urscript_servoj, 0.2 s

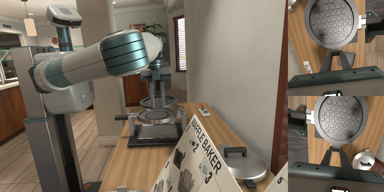R joints 100 38 -89 122 -80 92 -4, 497 -144 971, 1 0 -100, 100 -3 1, 30. L joints 99 31 -87 118 -81 93 -3, 504 98 971, 1 0 -100, -100 1 -1, 30. Torso joints 632. Base. Camera 500 -920 1217, -8 97 -25, 99 6 -9
servoj([1.7529, 0.6562, -1.5499, 2.1209, -1.3946, 1.6042, -0.0747]) # right
rq_move(196) # right
servoj([1.7300, 0.5422, -1.5262, 2.0617, -1.4068, 1.6185, -0.0567]) # left
rq_move(196) # left
set_torso([0.632])
set_base([0.000, 0.000, 0.0000])

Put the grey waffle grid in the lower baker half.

servoj([1.7411, 0.6580, -1.5592, 2.1671, -1.3992, 1.5939, -0.0415]) # right
rq_move(254) # right
servoj([1.7142, 0.5521, -1.5293, 2.1092, -1.4105, 1.6074, -0.0284]) # left
rq_move(216) # left
set_base([0.000, 0.000, 0.0006])
